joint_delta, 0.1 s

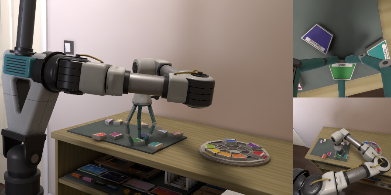R joints 88 62 -80 121 -93 94 14, 421 -207 30, 0 0 -100, -71 -71 0, 35, tips 0 -15 199, 13 7 199, -36 20 200. Torso joints 257. Base. Camera -776 -1072 494, 80 56 -19, 58 -81 4

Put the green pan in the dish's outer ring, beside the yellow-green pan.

R523501518494528526495484t500501500i498501500m507496499 B500500500
